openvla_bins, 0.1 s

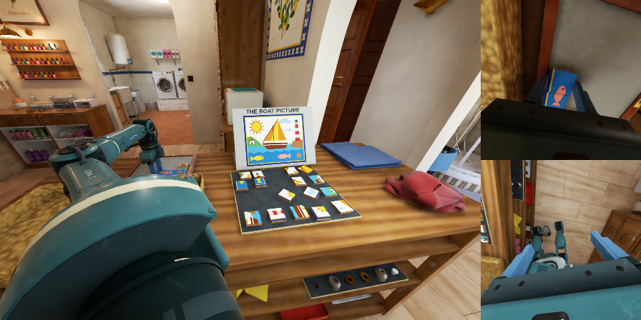R 392 82 -58, 0 87 50, 55 42 -73, 110. L -375 53 726, 1 87 50, -10 -49 86, 49. Base. Head 57 30. Camera 440, 0 -87 -50

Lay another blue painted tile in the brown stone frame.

128 128 128 128 128 128 255 129 128 128 128 128 128 101 128 128 128 128 128
